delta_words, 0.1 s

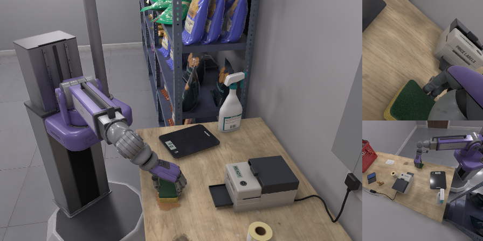R -43 749 757, 1 100 0, 99 -1 10, 50, tips 16 14 122, 21 81 123, 4 78 123, -13 75 120, -28 75 107. Camera 1632, 0 54 84, 100 1 0

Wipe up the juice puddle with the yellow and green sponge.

R left 24 down 1 near 12 tipaway 0 close 15t499504500i500497500m500499500r500498500l500500500
